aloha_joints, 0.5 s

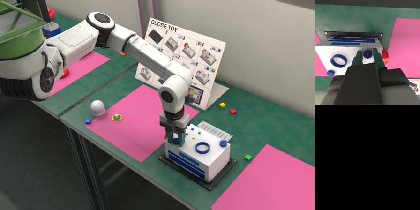R joints -36 83 116 102 -77 -66 88, 720 -102 111, 0 0 -100, -38 93 0, 35. Torso joints 535. Base. Camera 142 -854 1068, 43 64 -64, 78 -62 -8
[-0.629, 1.456, 2.025, 1.782, -1.351, -1.154, 1.528, 0.37, 0.535, 0.000, 0.000, 0.000]

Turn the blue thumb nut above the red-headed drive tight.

[-0.678, 1.361, 1.937, 1.787, -1.274, -1.264, 0.431, 0.37, 0.535, 0.000, 0.000, 0.000]
